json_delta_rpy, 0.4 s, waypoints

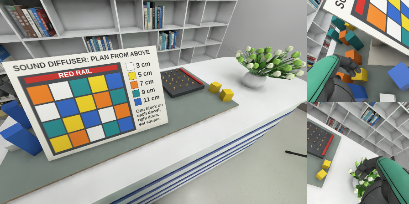R 579 -468 403, -1 1 -100, 98 20 -1, 63, tips 15 8 125, 24 86 126, 6 85 125, -10 40 66, -21 39 59. L 483 463 143, -14 3 -99, -84 53 13, 62, tips 15 -8 124, 24 -86 126, 7 -86 125, -10 -40 66, -22 -39 59. Base. Head 0 22. Camera 246 0 385, 75 0 -67, 0 -100 0

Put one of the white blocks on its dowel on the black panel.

{"right": {"position": {"x": 0.1, "y": -0.3, "z": -0.1}, "grip": 0.66, "thumb": {"thumb_x": 0.1, "thumb_y": -0.2, "thumb_z": 0.0}, "index": {"index_x": 0.1, "index_y": -0.4, "index_z": 0.0}, "middle": {"middle_x": 0.0, "middle_y": 0.2, "middle_z": 0.0}, "ring": {"ring_x": -0.1, "ring_y": 0.4, "ring_z": -0.9}, "little": {"little_x": 0.7, "little_y": 0.1, "little_z": -0.6}}, "left": {"position": {"x": -43.6, "y": 6.3, "z": -66.8}, "rotation": {"roll": -2.3, "pitch": -7.3, "yaw": -27.0}, "thumb": {"thumb_x": 0.1, "thumb_y": 0.3, "thumb_z": 0.0}, "index": {"index_x": 0.0, "index_y": -0.1, "index_z": 0.0}, "middle": {"middle_x": 0.0, "middle_y": -0.1, "middle_z": 0.0}, "ring": {"ring_x": 0.0, "ring_y": -0.2, "ring_z": -0.2}, "little": {"little_x": 0.1, "little_y": 0.0, "little_z": -0.1}}}
